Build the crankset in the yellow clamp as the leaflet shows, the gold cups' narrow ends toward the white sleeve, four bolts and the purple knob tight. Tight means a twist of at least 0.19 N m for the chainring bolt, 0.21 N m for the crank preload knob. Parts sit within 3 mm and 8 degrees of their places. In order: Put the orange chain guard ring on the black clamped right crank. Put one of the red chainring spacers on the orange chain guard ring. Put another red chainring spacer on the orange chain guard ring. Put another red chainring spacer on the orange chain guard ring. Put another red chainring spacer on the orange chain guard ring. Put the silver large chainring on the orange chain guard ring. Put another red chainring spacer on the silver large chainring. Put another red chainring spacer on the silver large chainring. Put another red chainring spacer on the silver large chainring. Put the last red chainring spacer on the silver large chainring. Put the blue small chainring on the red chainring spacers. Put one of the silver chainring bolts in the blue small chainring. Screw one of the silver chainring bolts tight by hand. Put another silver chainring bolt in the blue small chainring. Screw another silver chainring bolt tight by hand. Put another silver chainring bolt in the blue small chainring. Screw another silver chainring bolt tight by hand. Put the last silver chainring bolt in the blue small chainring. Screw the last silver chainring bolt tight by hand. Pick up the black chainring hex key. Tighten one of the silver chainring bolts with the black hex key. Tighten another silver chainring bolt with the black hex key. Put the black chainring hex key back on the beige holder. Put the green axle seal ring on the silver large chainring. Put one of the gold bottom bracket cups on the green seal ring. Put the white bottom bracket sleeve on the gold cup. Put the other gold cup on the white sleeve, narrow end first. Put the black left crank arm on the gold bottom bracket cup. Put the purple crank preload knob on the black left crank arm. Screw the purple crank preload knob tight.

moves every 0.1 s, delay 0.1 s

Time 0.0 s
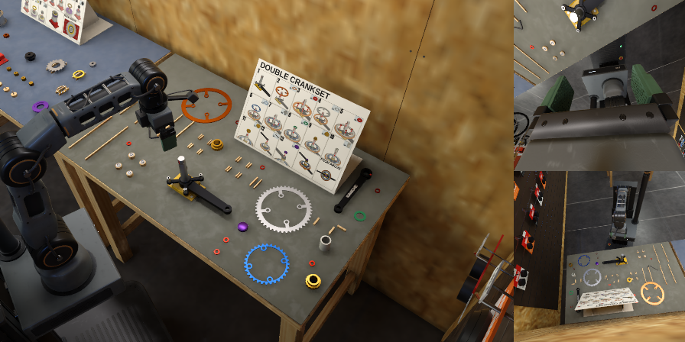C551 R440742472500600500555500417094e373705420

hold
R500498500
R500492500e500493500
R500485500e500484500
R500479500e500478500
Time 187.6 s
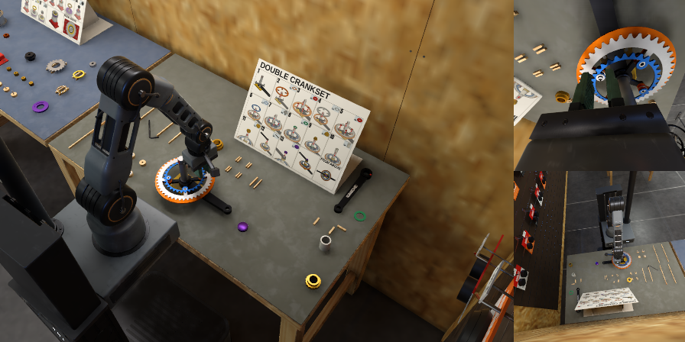C551 R460802490500600500425500433022e431682456

R491448505500493500500
R483457510500486500500
R473473516499478500500
R465489520499472500500
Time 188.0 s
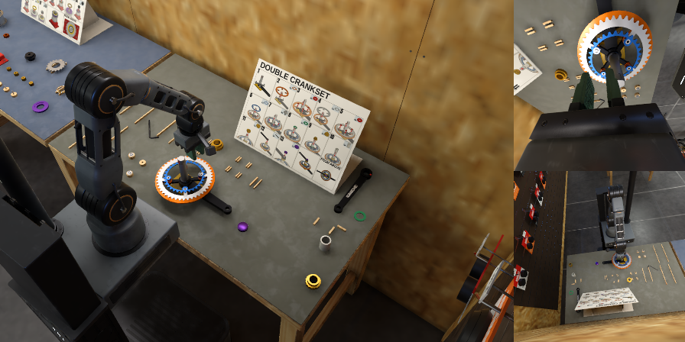C551 R453782494500600500439500420022e417675442

R460505524500468501500
R458516525500466501500
R458523526500466500500
R458526525500466500500
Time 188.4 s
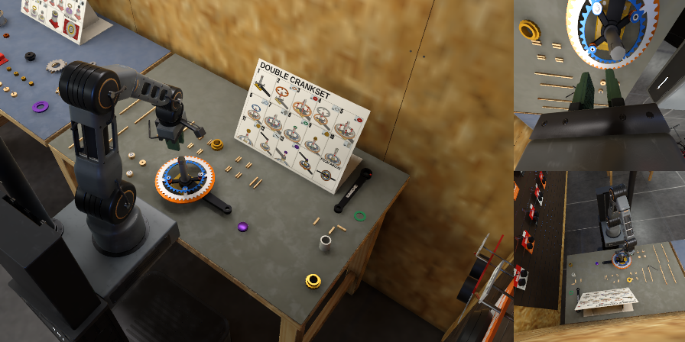C551 R438785503500600499476499403022e415676445

R458527525500466501500
R458527525500466501500
R457527525501466501500
R457526525501466501500
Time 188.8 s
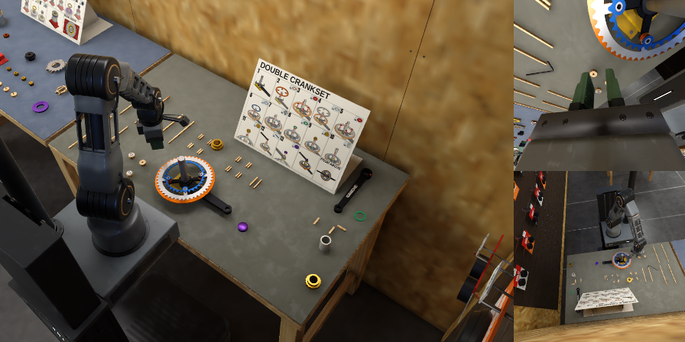C551 R420796513500600499524499403022e413679458

R458526525501466501500
R459527525500467500500
R463527522500470500500
R469526518500475500500
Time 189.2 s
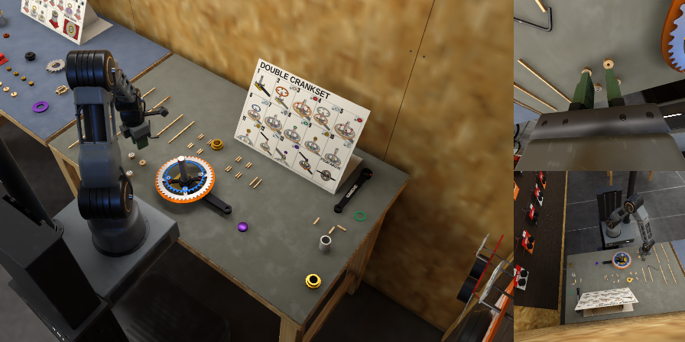C551 R401809524501600499570499428022e405689475

R481523511501485501500
R491519505501493501500
R497511501
R499505500
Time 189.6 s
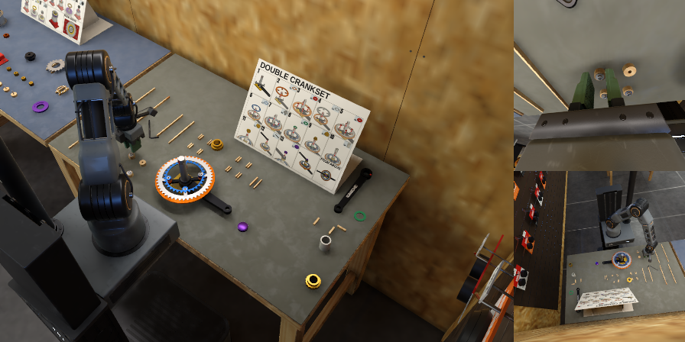C551 R396816527500600500579500439022e402694481

R500501500
hold
hold
R500501500500500500492
R499503500
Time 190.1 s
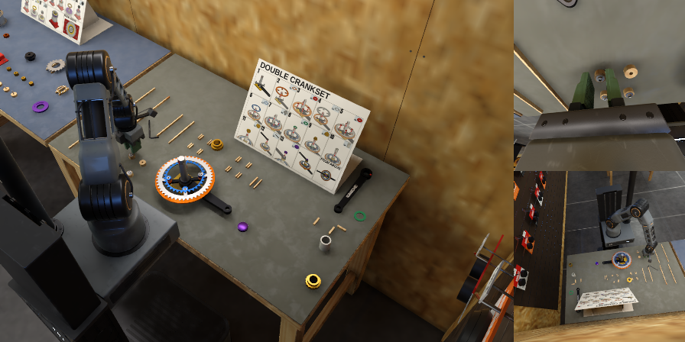C551 R396817527500600500579500439022e401694481

R499505500
R499506500
R500506500
R500505500
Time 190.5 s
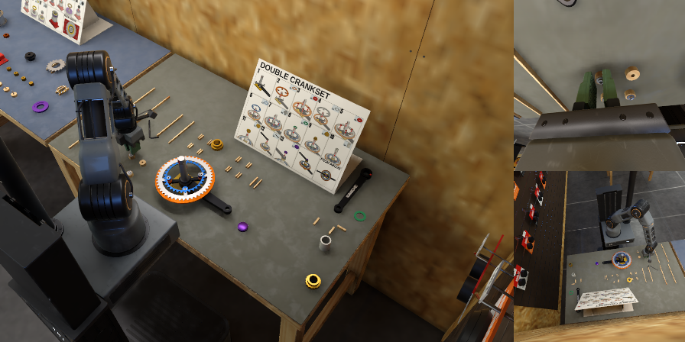C551 R396819527500600500579500439014e401695482

R500505500
R500505500
R500505500
R500505500
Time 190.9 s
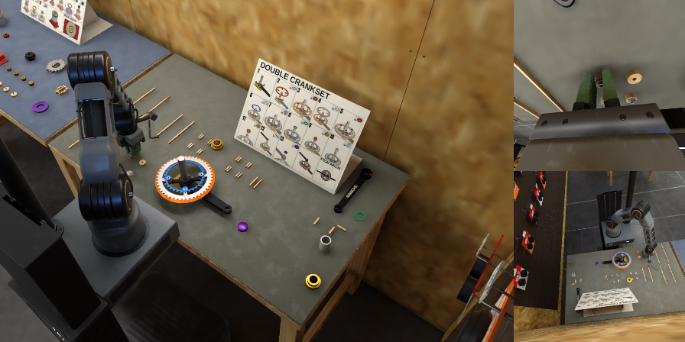C551 R396821527500600500579500439014e401697484

R500505500
R500505500
R500500500
hold
